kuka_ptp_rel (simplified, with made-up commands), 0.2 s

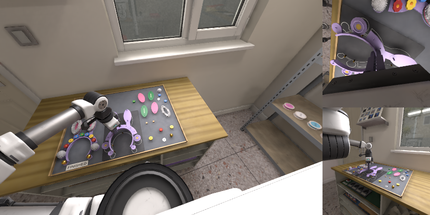R joints -83 102 97 127 85 77 11, 602 137 62, 1 0 -100, 80 60 0, 4. Torso joints 609. Base. Camera 245 -21 598, 63 -17 -75, -26 -96 0

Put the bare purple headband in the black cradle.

PTP_REL {A1 0.18, A2 -0.36, A3 0.74, A4 -0.01, A5 0.73, A6 -0.36, A7 -0.18}
GRIP(0.0)
